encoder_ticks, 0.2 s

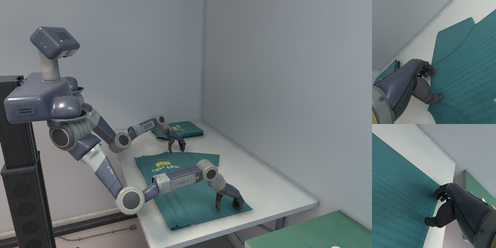R joints 37 47 -46 60 31 -58 2, 650 -313 830, 0 0 -100, 100 1 0, 62, tips 15 8 125, 21 86 125, 4 86 125, -13 86 122, -27 88 109. L joints -13 47 51 62 -15 -63 -35, 650 295 831, 0 0 -100, -100 0 0, 62, tips 15 -8 124, 21 -85 125, 4 -85 125, -13 -86 121, -28 -88 109. Torso joints 589. Base. Camera 121 -1114 1524, 37 87 -32, 92 -38 1
2472,2580,1521,2731,2401,1385,2067,62,15,8,125,21,86,125,4,86,125,-13,86,122,-27,88,109,1903,2587,2630,2751,1878,1329,1653,62,15,-8,124,21,-85,125,4,-85,125,-13,-86,121,-28,-88,109,589,0,0,2048

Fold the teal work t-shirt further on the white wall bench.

2460,2586,1524,2707,2404,1400,2065,63,15,8,125,21,86,125,4,86,125,-13,86,122,-27,88,109,1919,2599,2627,2715,1873,1344,1655,62,15,-9,124,21,-85,125,4,-85,125,-13,-86,121,-28,-88,109,589,0,0,2048
